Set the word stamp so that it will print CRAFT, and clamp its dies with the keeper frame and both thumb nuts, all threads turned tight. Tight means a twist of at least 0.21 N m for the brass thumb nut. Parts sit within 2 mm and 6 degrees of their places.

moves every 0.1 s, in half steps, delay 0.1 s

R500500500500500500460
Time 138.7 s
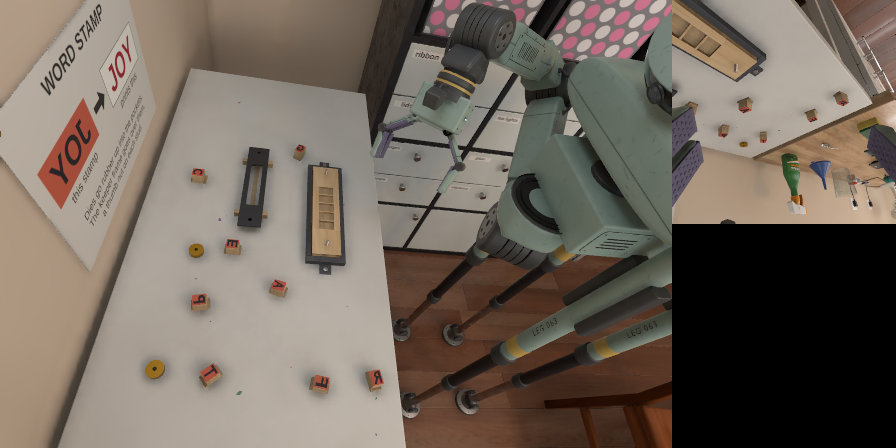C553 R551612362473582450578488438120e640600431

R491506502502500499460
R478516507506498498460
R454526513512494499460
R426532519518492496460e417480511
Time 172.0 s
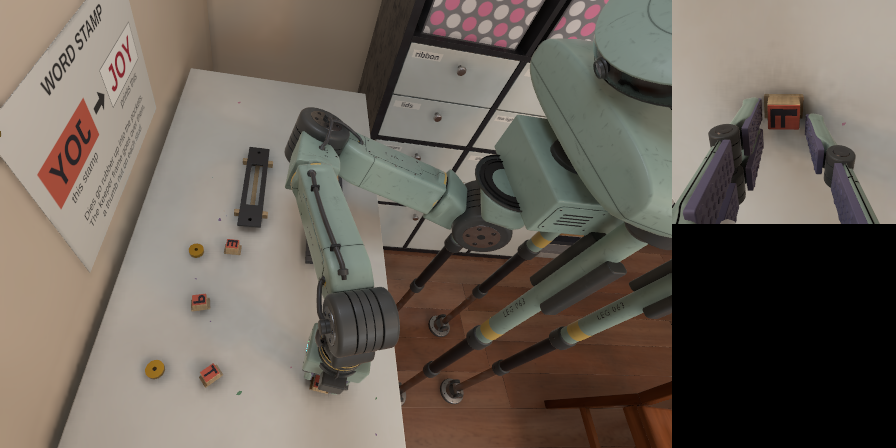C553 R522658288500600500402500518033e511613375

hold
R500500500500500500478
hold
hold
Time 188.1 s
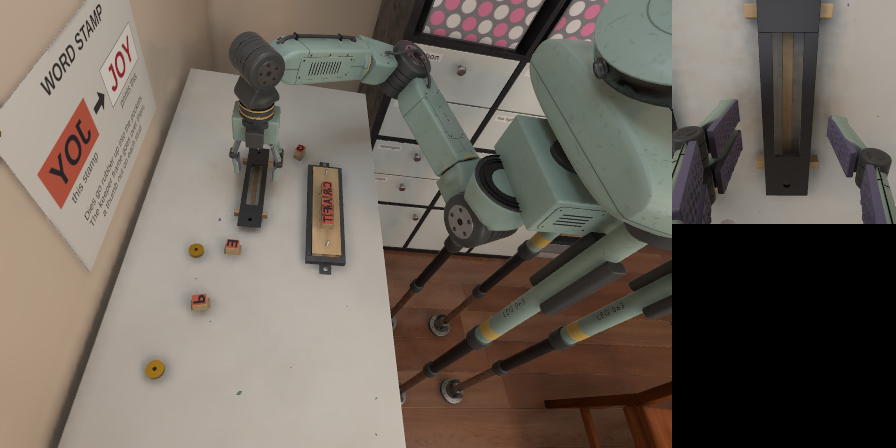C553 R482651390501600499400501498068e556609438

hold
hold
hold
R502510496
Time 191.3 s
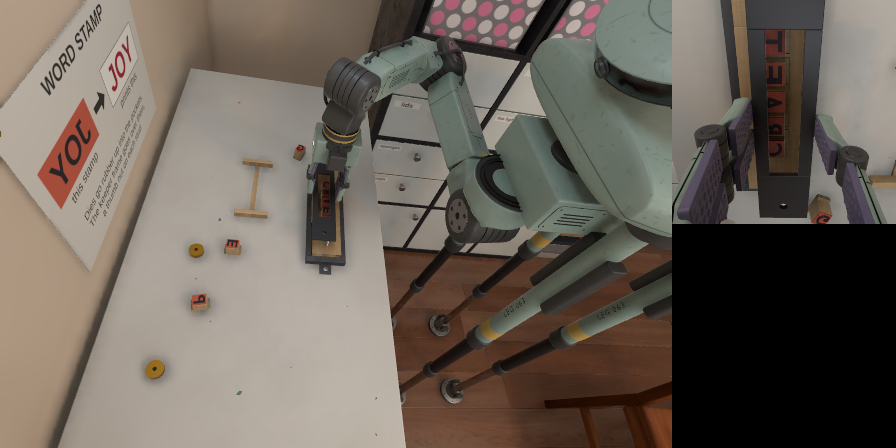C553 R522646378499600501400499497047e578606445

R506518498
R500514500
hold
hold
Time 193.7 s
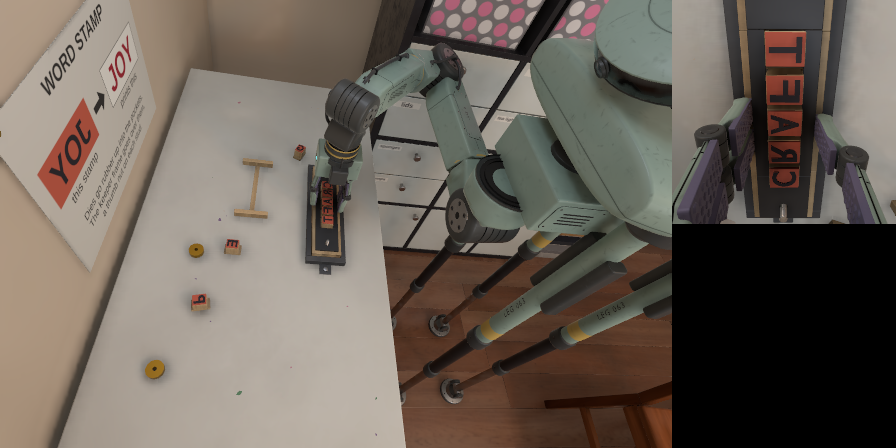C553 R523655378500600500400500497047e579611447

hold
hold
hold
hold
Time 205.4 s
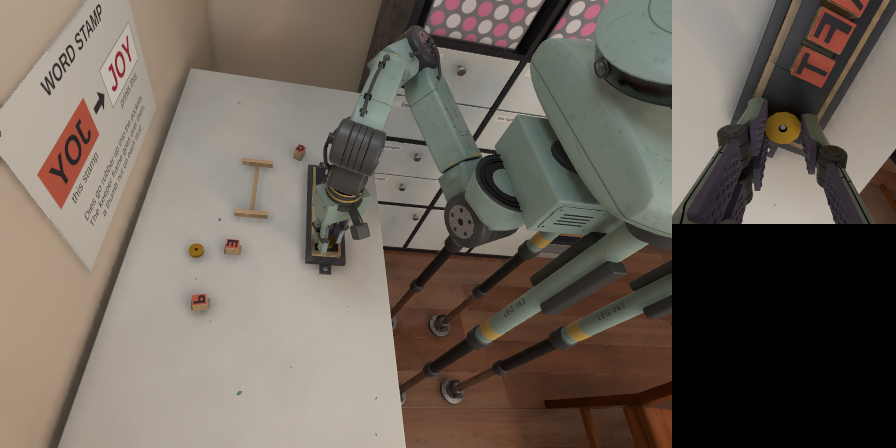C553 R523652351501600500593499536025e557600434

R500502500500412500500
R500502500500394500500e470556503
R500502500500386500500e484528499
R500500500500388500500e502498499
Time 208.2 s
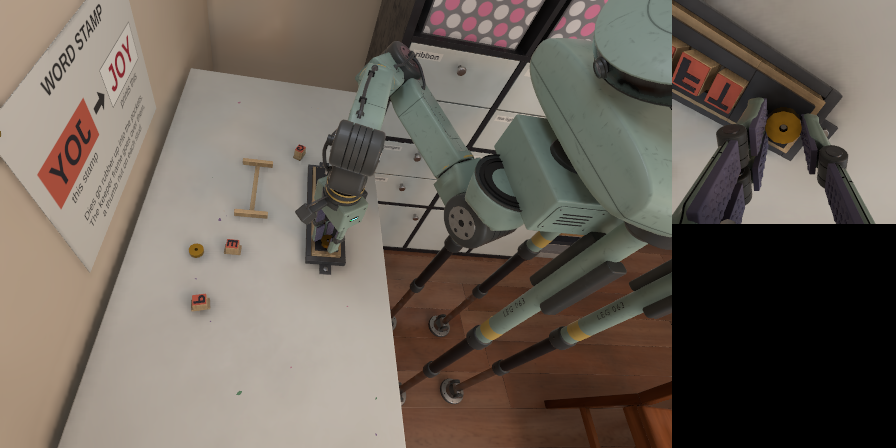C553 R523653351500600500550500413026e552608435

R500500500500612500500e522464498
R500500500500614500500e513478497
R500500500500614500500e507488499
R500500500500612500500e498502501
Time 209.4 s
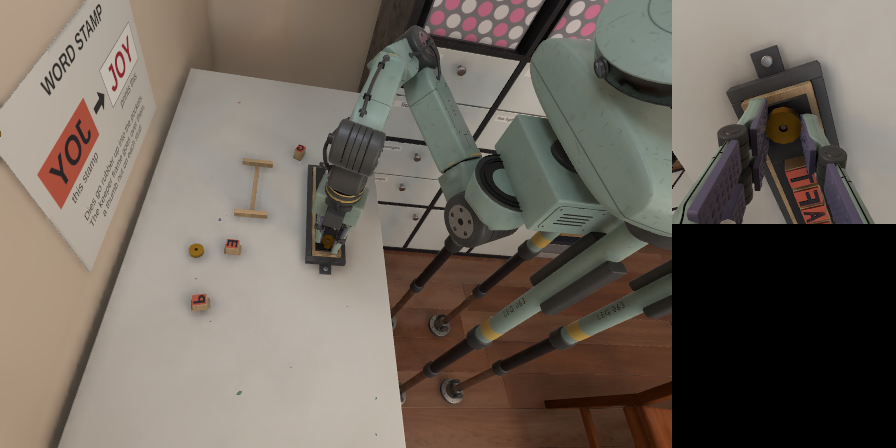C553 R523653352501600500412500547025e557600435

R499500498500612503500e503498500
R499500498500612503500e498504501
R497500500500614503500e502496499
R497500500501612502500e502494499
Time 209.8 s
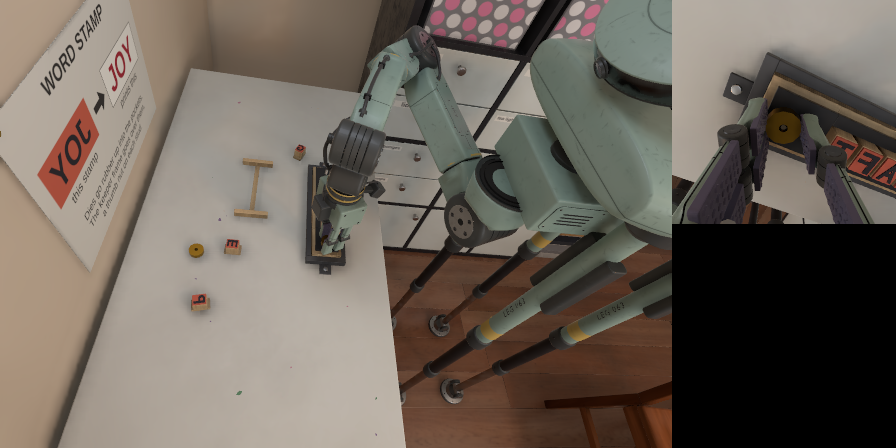C553 R523653351501600500475500597025e557599435

R500500500500612500500e497504500
R500500500501614502500e496506501
R500500500501612502500e503490498
R500500500500610500500e503496500
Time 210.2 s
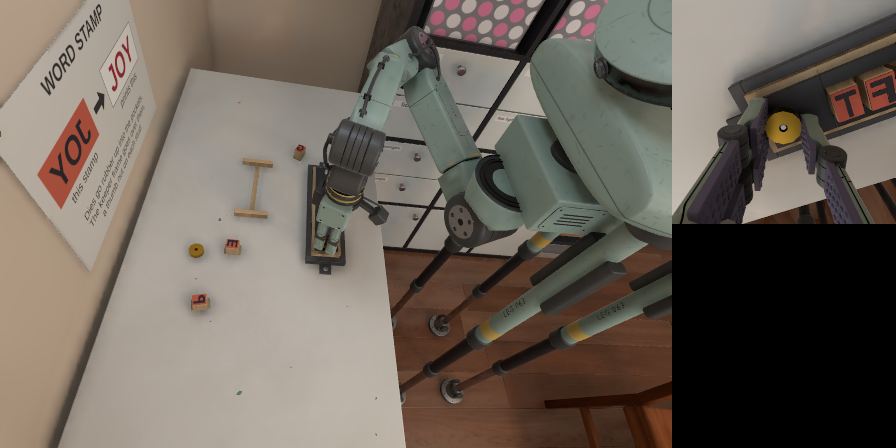C553 R523653351500600500554500584025e557599434

R500500500500600500500
R500500500500582500500e507488499
R500500500500548500500
hold
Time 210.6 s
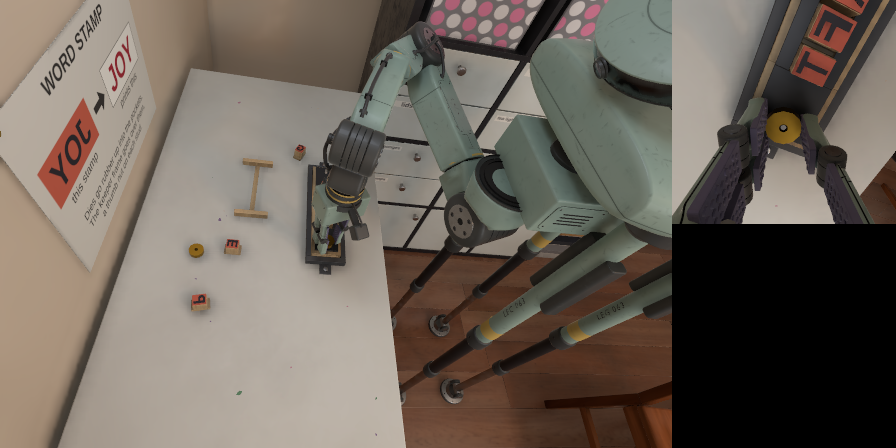C553 R523653351501600500595499531025e558597434

hold
hold
R500500500500468500510
R500500500500432500509
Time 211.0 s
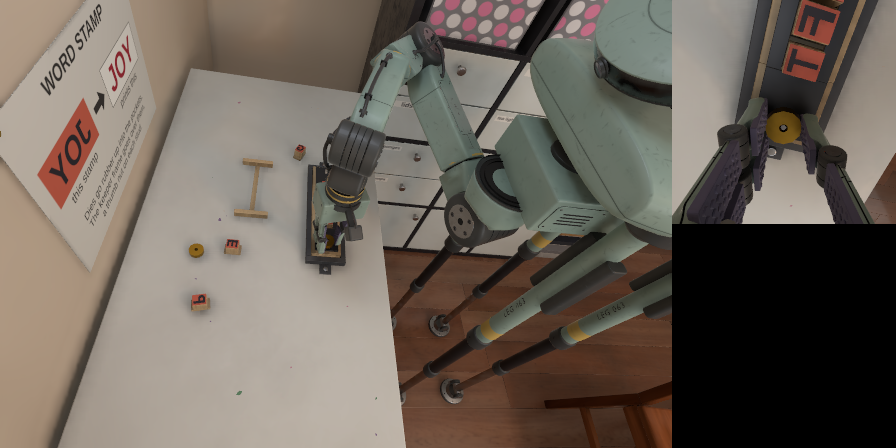C553 R523653351501600500595499531025e557598434

R500500500500406500500
R500500500500396500500
R500500500500390500500e483532501
R500500500502386499500e497500500
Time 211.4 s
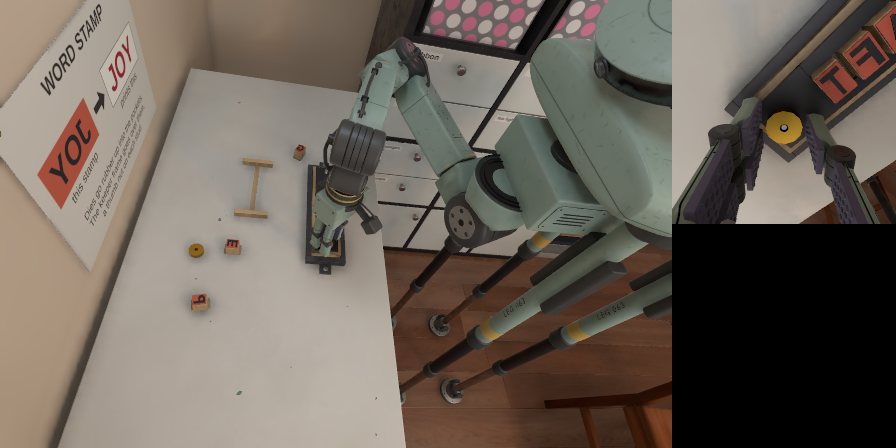C553 R523653351500600499552500586034e552609435

R500500500503390500500e497500500
R499500498500388500500e500500500
R497502500500386500500e506494501
R498500501502388499500e498502501
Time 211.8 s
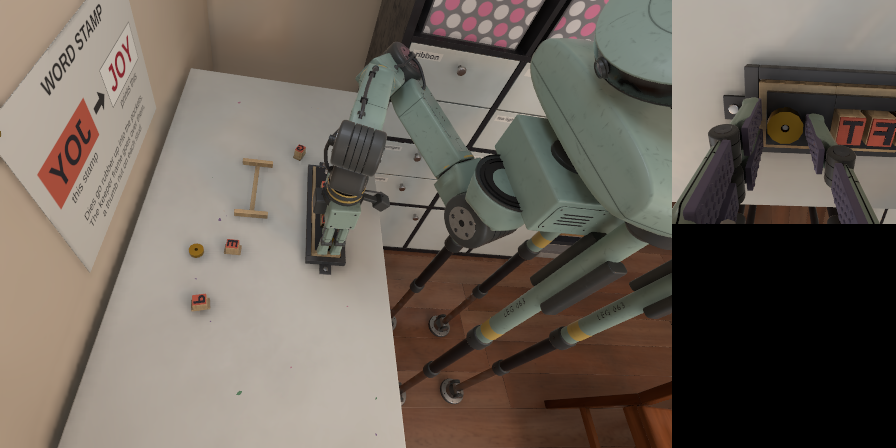C553 R523653351500600500482500598034e552609435

R500500500502388499500e497500500
R500500500500388500500e504492499
R500500500500388500500e500502500
R500500500500386500500e500502500
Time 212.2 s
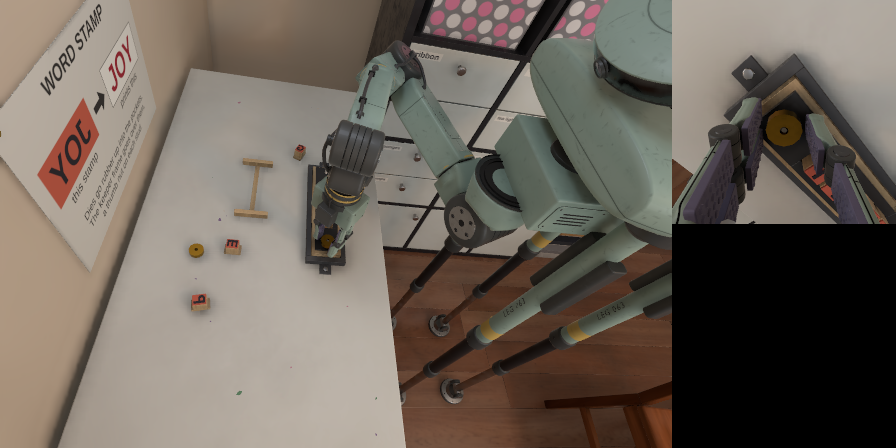C553 R523653351500600500410500543034e552609435

R499500498500390500500e496504498
R500500500500388500500e497504500
R502500499500390500500e502496499
R502500499500390500500e499502498
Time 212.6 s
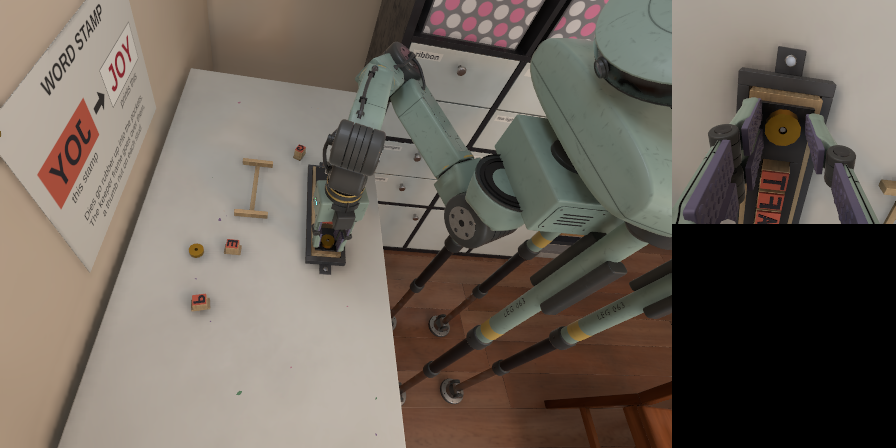C553 R523653351500600500407500463034e552609435

R500500500502386499500e497502500
R500500500500386500500e504492499
R500500500500390500500e503496500
R500500500500390500500e497504500
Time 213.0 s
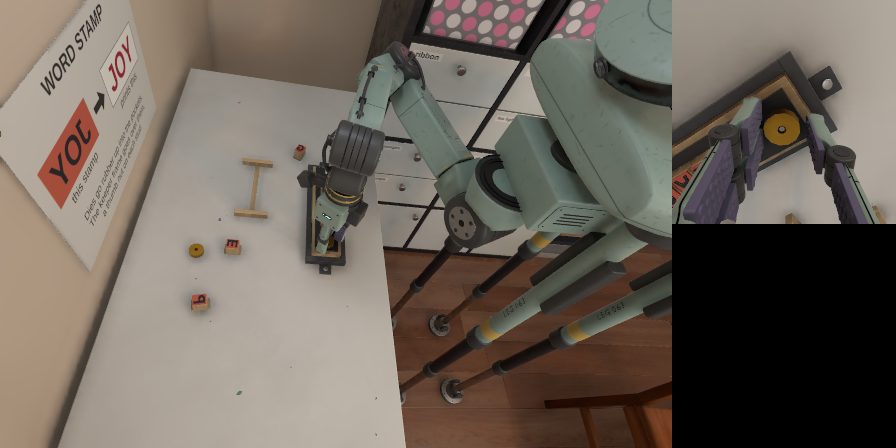C553 R523653351500600500465500406034e552609435

R500500500500388500500e502496499
R500500500500388500500e500502500
R501500502500402500500e502498499
R500500500500424500478e497504500
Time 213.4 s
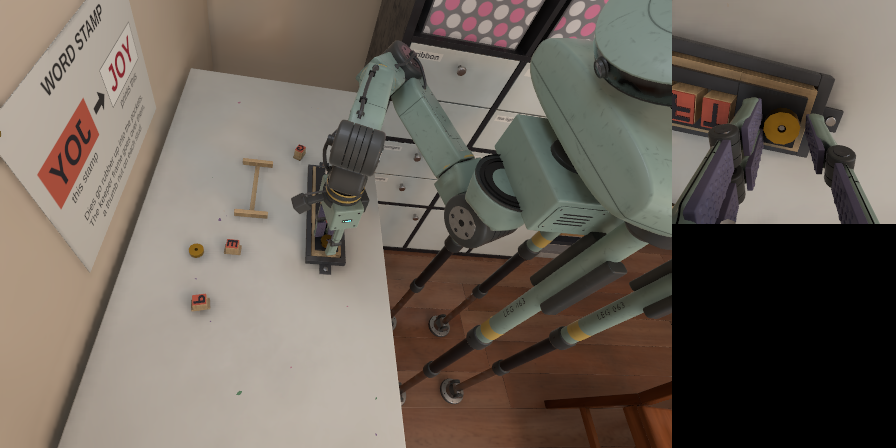C553 R523653351500600500544500410034e552609435

R500500500500486500500
R500500500500546500500e516470498
R500500500500588500500
R500500500500606500500
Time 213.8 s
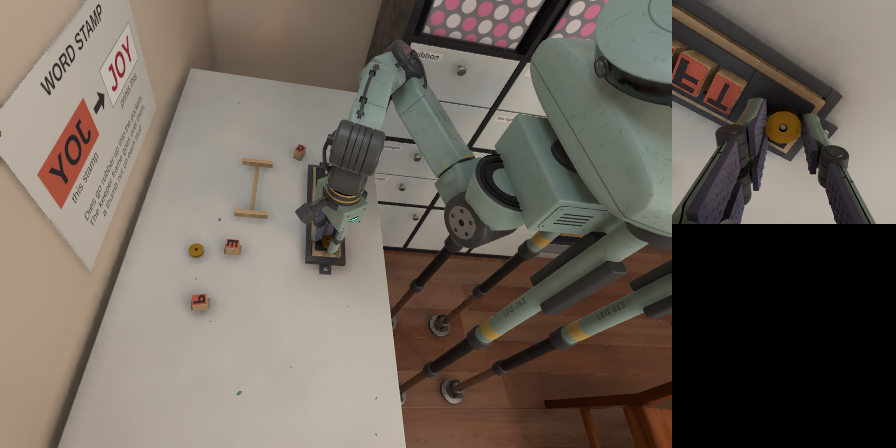C553 R523653351500600500550500413026e553607435

R500500500500612500500e519468498
R500500500500612500500e509486498
R500500500500612500500e504494499
R500500500500614500500e500498500
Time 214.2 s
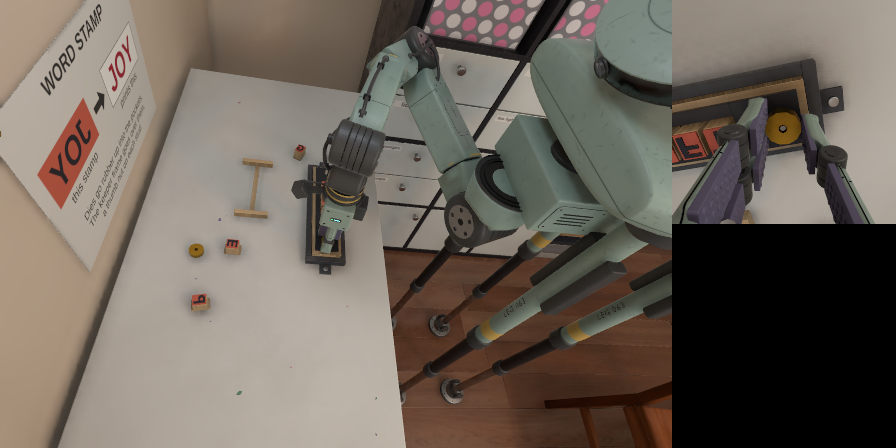C553 R523653351500600500472500404025e557600435

R500500500501614502500e496504501
R500500500501612502500e500498500
R500500500498610501500e504496499
R500500500498612501500e500506503
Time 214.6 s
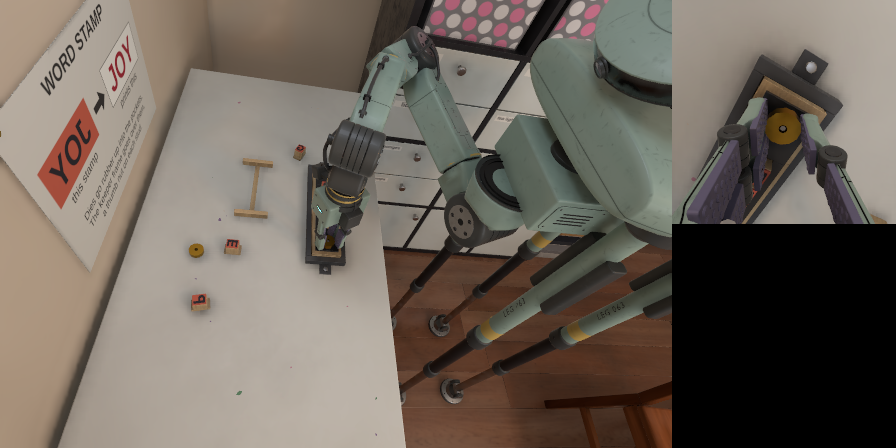C553 R523653351500600500410500456025e557599434

R500500500498610501500e496510501
R500500500498612501500e504496499
R500500500498614501500e504496499
R500500500500614503500e500502500
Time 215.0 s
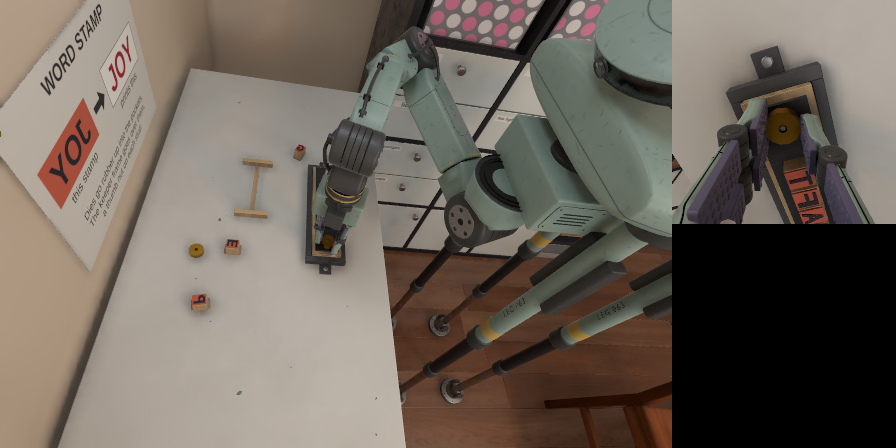C553 R523653351500600500412500547025e557599435

R499500498500612500500e497502500
R499500498500612500500e499498498
R500500500501612502500e500498500
R500500500501612502500e502496499
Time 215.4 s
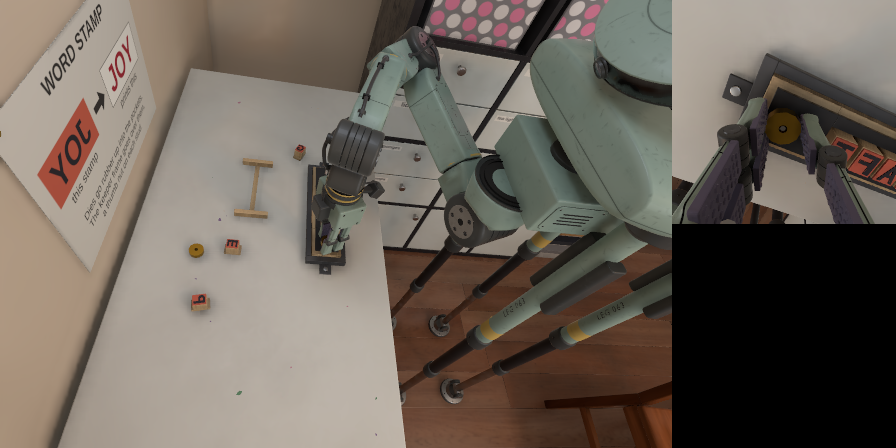C553 R523653351501600500465501594025e557600435

R500500500501610502500e502496499
R499500498501612502500e496504501
R499500498501612502500e499496498
R500500500500608500500e503492498
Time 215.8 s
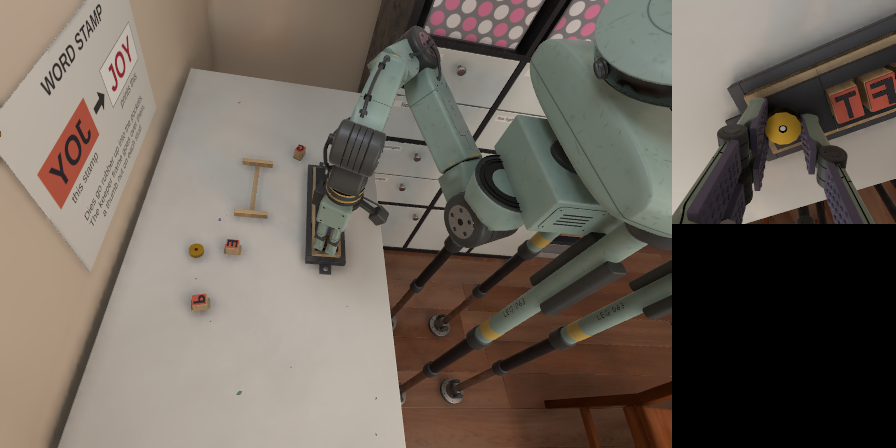C553 R523653351500600500555500584025e557600434

R500500500500600500500e504492499
R500500500500578500510e498502501
R500500500500516500509
R500500500500452500500
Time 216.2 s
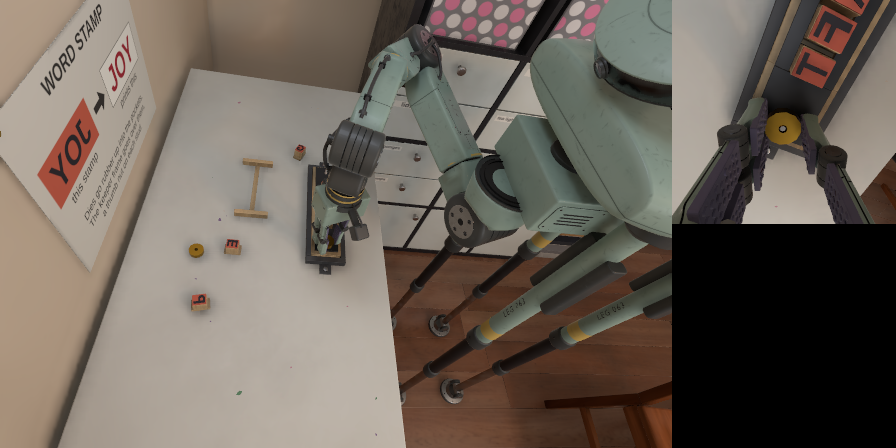C553 R523653351500600500593500536027e556600435

R500500500500412500500
R500500500500394500500e471552502
R500500500500388500500e484528499
R500500500502388499500e497500500
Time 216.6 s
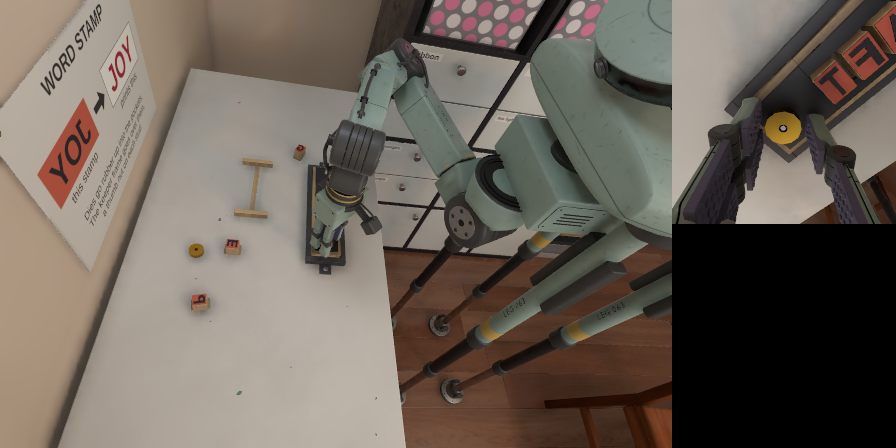C553 R523653351500600500561500579034e552609435

R500502500502386499500e497502500
R498502501500388500500e500502500
R498500501500390500500e506492501
R500498500500388500500e500500500
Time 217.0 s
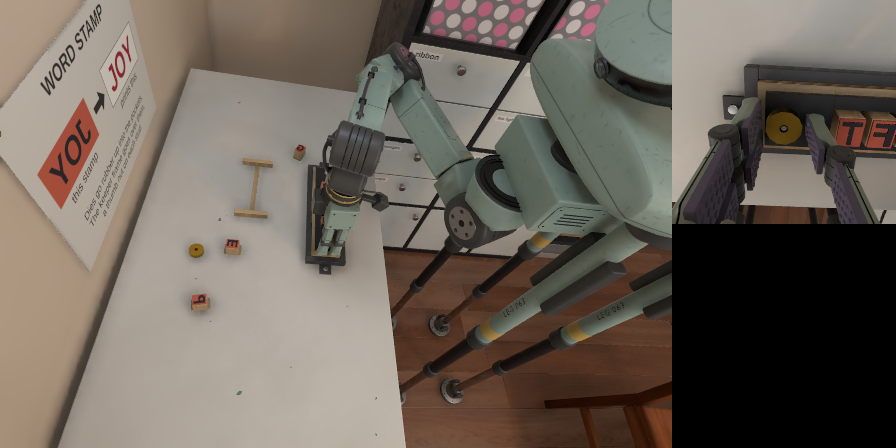C553 R523653351500600500472500596034e552609435

R499500498500386500500e497504500
R499500498500388500500e502494499
R500500500501390502500e500500500
R500500500501388502500e499500498
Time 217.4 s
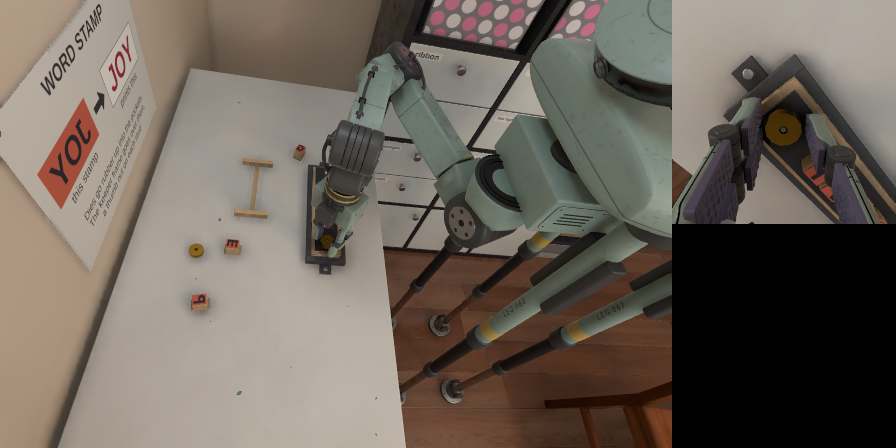C553 R523653351500600500410500543034e552609435

R500500500502388499500e497502500
R502500499502386499500e499498498
R502500499500388500500e502498499
R500500500500390500500e503498500
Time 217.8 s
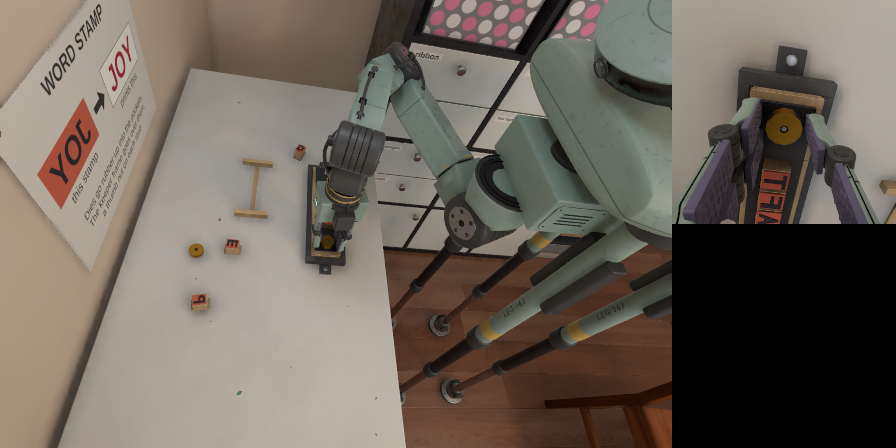C553 R523653351500600500404500472034e551609435

R500500500500386500500e500502500
R500500500502388499500e500496500
R500500500502388499500e500496500
R500500500500388500500e496508498
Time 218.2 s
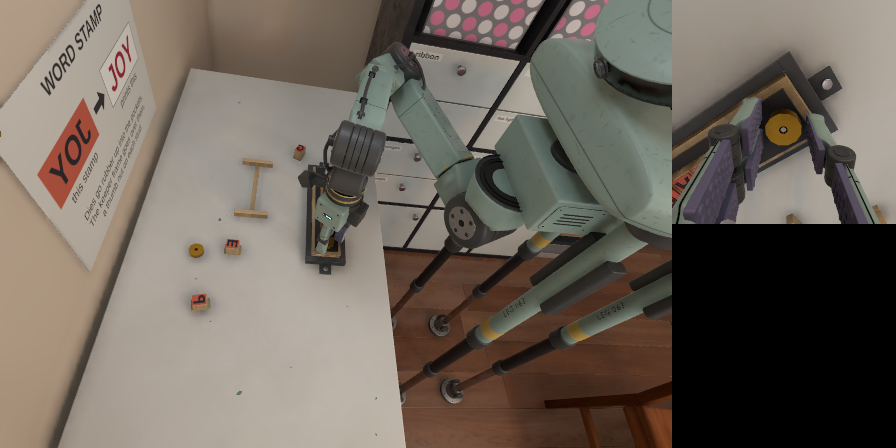C553 R523653351500600500455500410034e551609435

R500500500500388500500e498506501
R500500500500388500500e504492499
R500500500502402499500e503492500
R501500502500418500500
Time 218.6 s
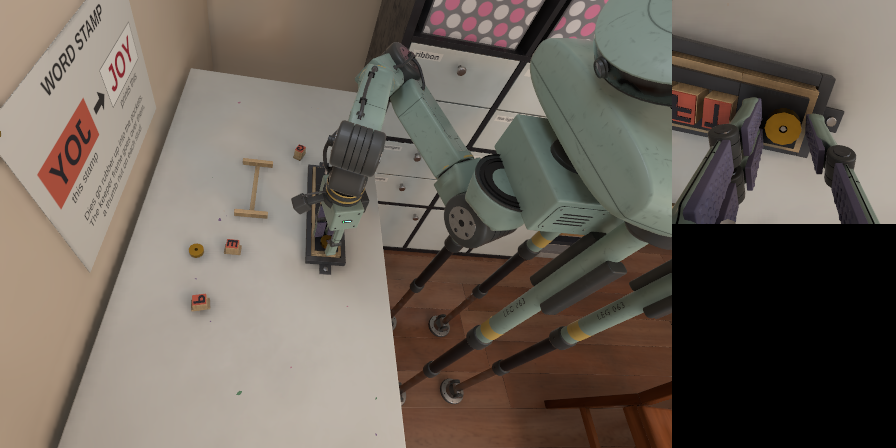C553 R523653351500600500545500410034e551609435

R500500500500452500500e490520500
hold
hold
hold
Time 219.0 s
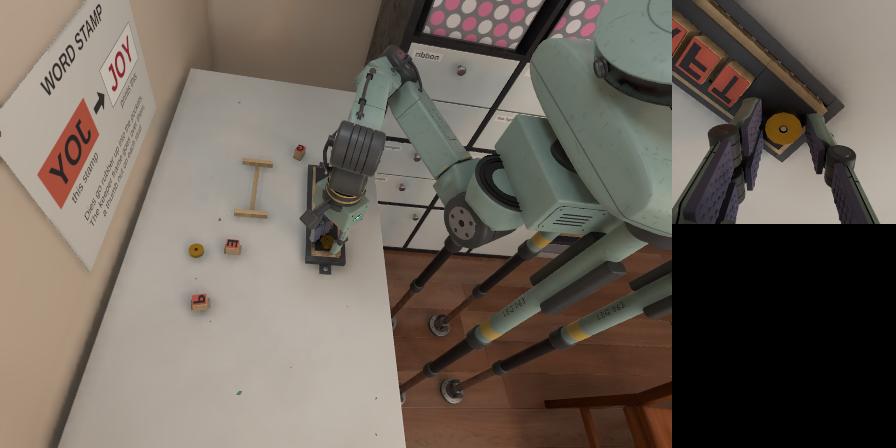C553 R523653351500600500569500427034e550611435

R500500500500534500478
R500500500500568500500e521462501
R500500500500592500500
R500500500498604501500e536442497
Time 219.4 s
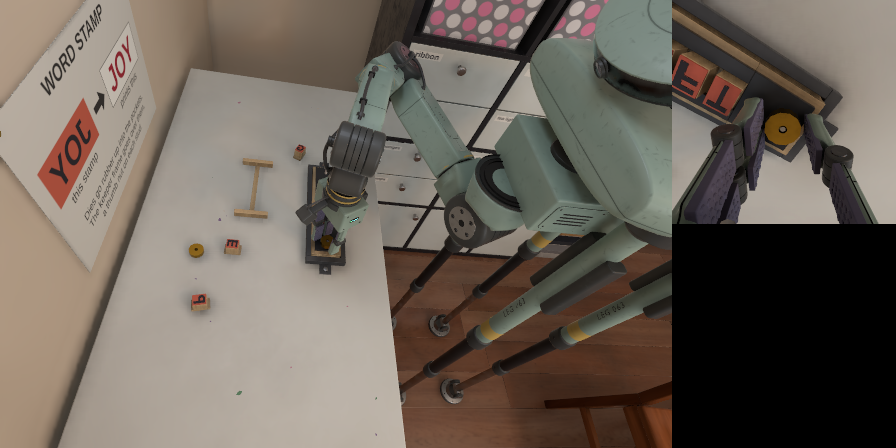C553 R523653351500600500549500413028e552608435

R500500500498612501500e524464499
R500500500500614500500e512480499
R500500500500610500500e504490499
R500500500498610501500e498504501
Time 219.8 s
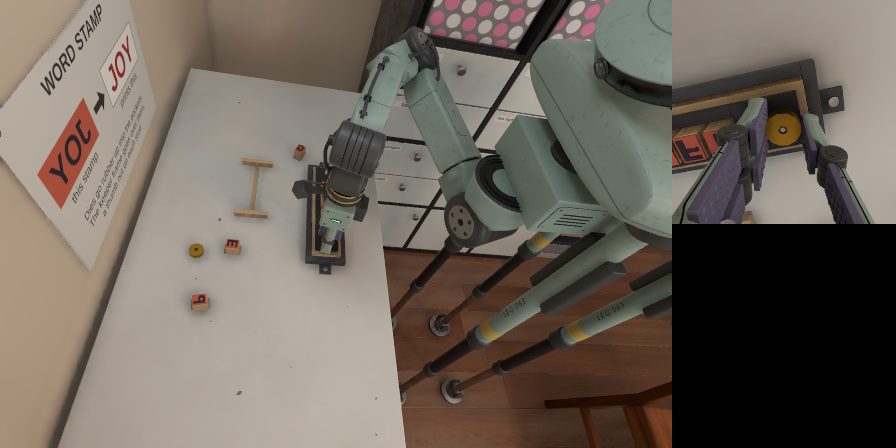C553 R523653351500600500461500408025e557599434

R500500500498612501500e496510501
R498500501498614501500e503498500
R498500501498612501500e503500500
R500500500498612501500e500504500
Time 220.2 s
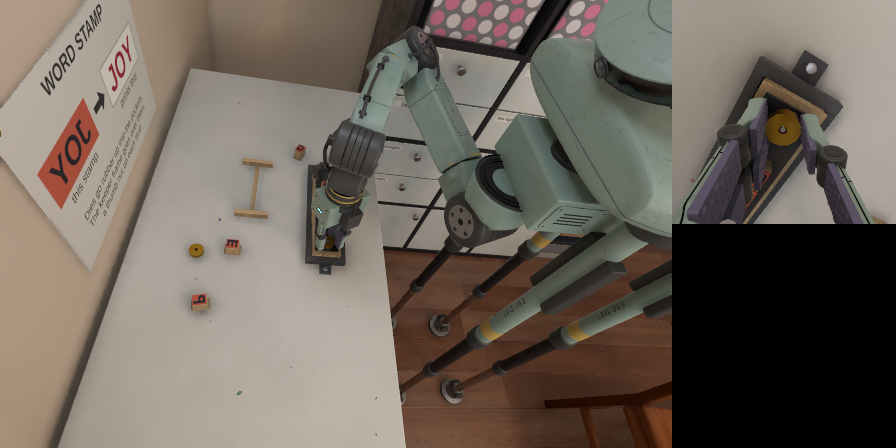C553 R523653351500600500410500457025e557599434

R500500500500612500500e500500500
R500500500500612500500e500500500
R500500500500612500500e501500502
R500500500498612501500e503498500
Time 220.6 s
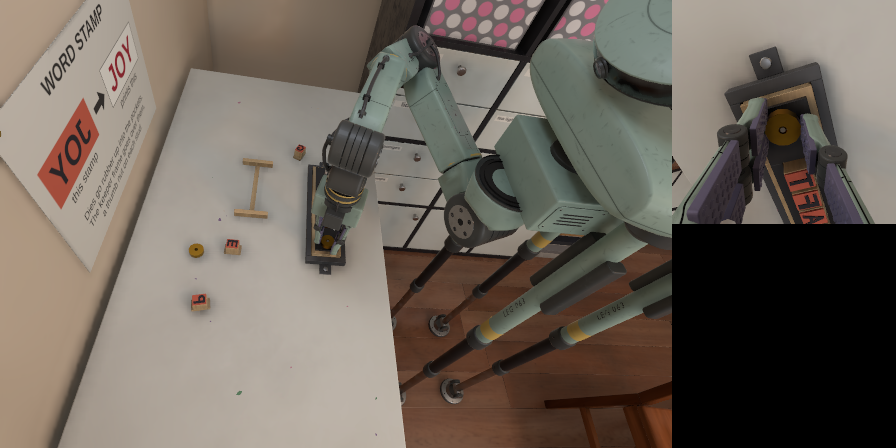C553 R523653351500600500412500548025e557600434

R500498500500598503500e498504501
R502498499501586502500e500498500
R500500500500574500500e497504500
R500500500500568500500
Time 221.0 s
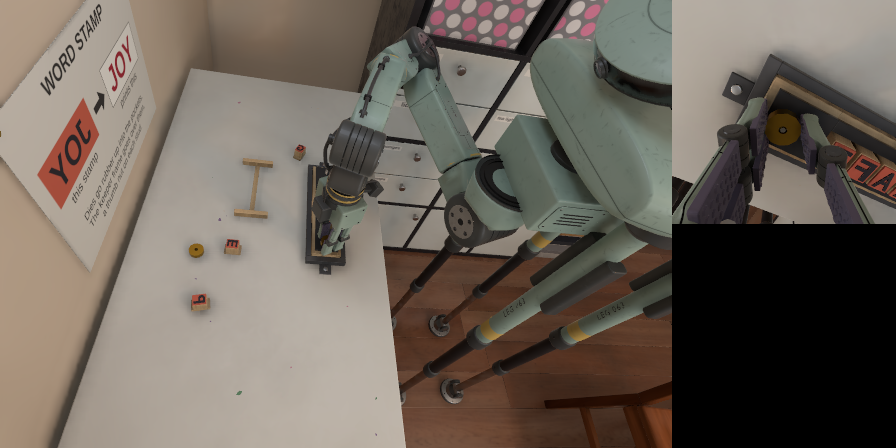C553 R523653351500600500463500593025e557600435

R500500500500560500500e502494499
R502498499501554502500e494504499
R502498499501546502500
R502500499500542500500
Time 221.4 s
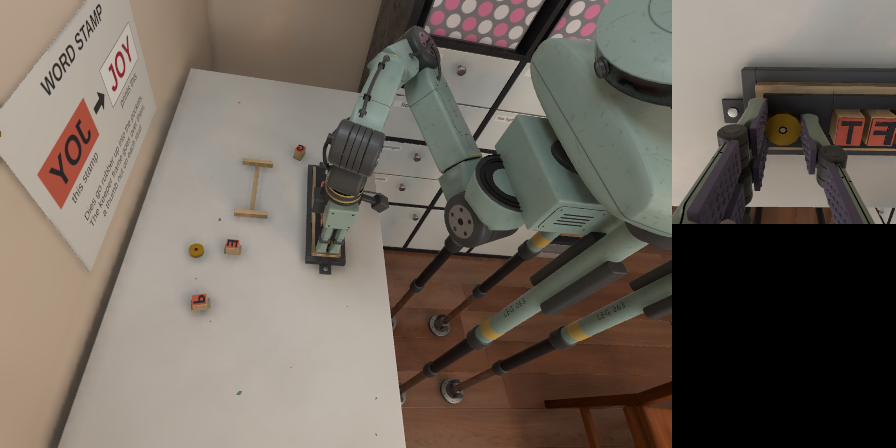C553 R523653351500600500501500600025e557600435

R500500500500540500500e503492498
R500498500500538500500e490514500
R502498499500538500500
R502498499500540500500
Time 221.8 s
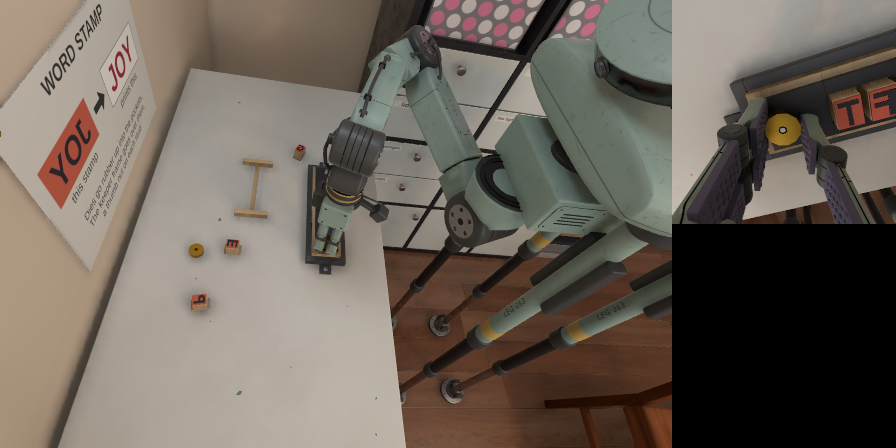C553 R523653351500600500531500595025e557600435

R502498499500540500500e503492498
R500498500500540500500e492510499
R500498500502540499500
R500498500500540500500
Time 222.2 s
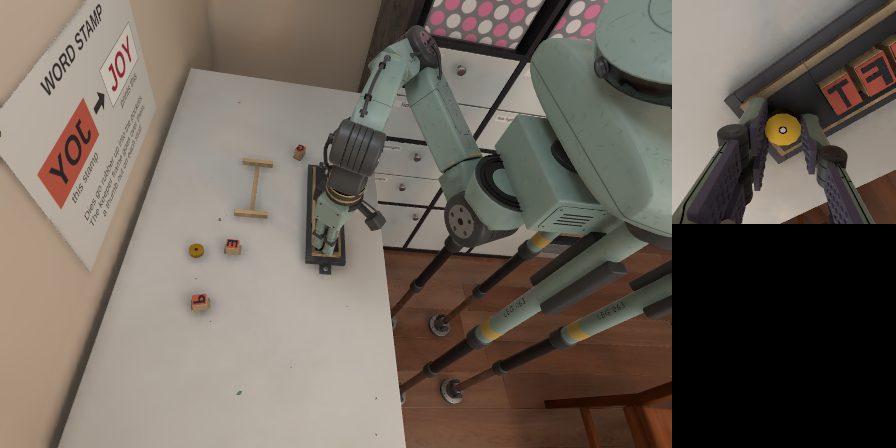C553 R523653351500600499561500579025e557600435

R502498499501540502500e503492498
R502498499500538500500e490514500
R499500498500530500500
R499498498500522500500
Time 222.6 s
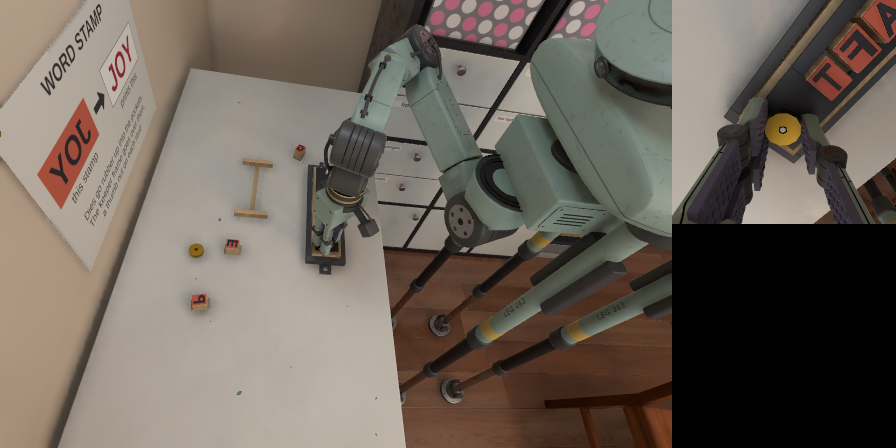C553 R523653351500600500579500562025e557600435

R502498499500516500500
R500498500500514500500
R500500500500498500500
R500500500500494500500
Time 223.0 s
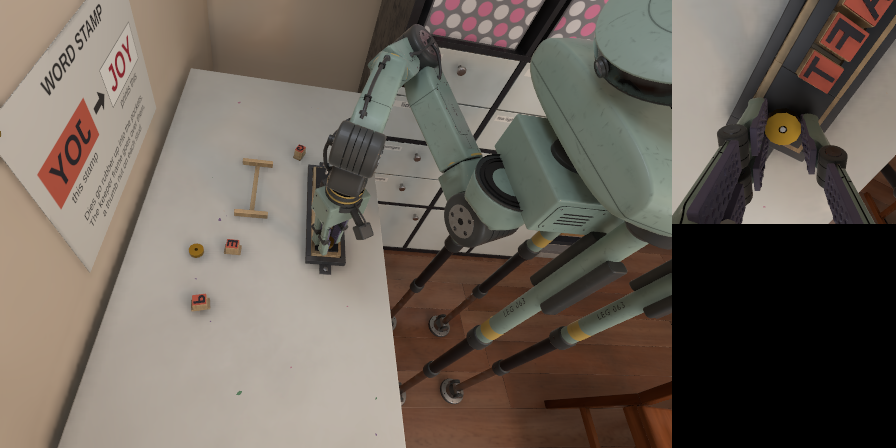C553 R523653351500600500586500551025e557599434

hold
hold
hold
R500500500500512500500
R500500500498522501500
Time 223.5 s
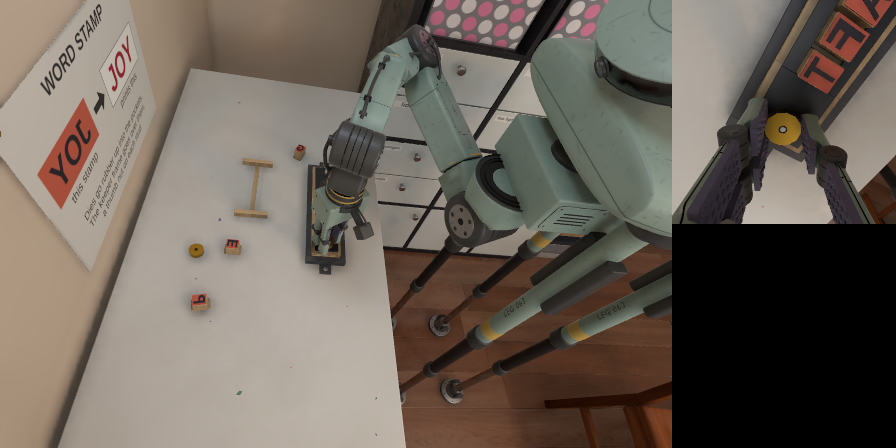C553 R523653351500600500585500553025e557599434

R500500500498518501500
hold
hold
R500500500500502500510
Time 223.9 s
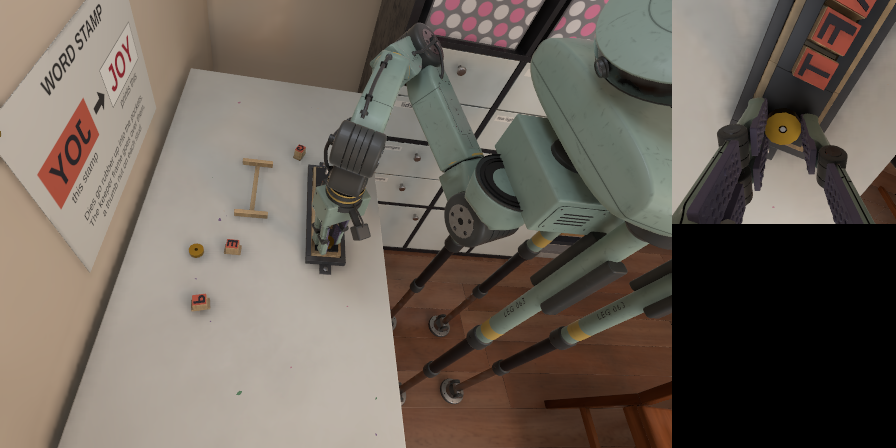C553 R523653351500600500590500545025e558598434

R500500500500502500509
hold
hold
R500496500
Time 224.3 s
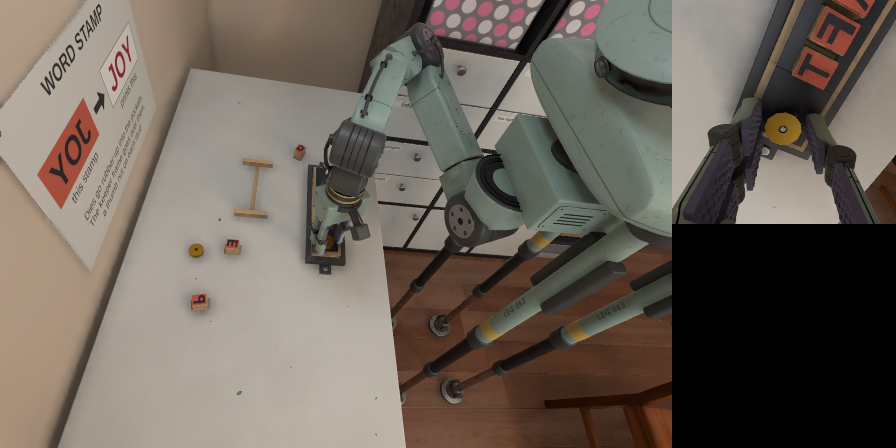C553 R523653351500600500590500544034e558598434

R500482500
R497468500500498500514
R486470498500488500500
R472480497500472500500
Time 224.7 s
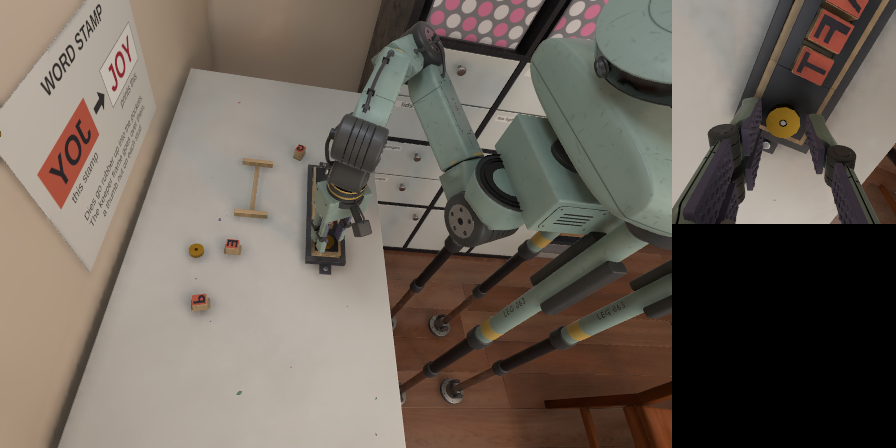C553 R523649351500600500589500545038e558597434

R444488493502448499500
R419492490502426499500e434534473
R396496487500410500500e425542465
R388498486500404500500e425542459
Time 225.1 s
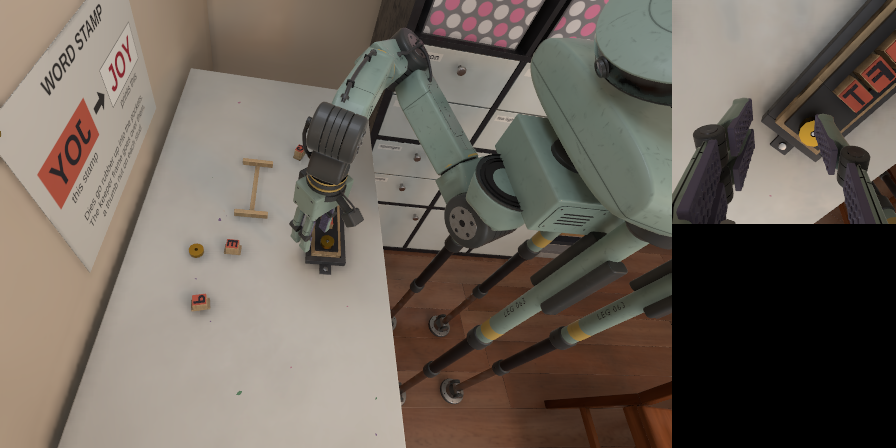C553 R512646350501600500568500573048e549601430

R385500486501400502500e438514452
R382500485501400502500e445504449
R383500487500400503500e445508446
R386502487500402503500e454496444
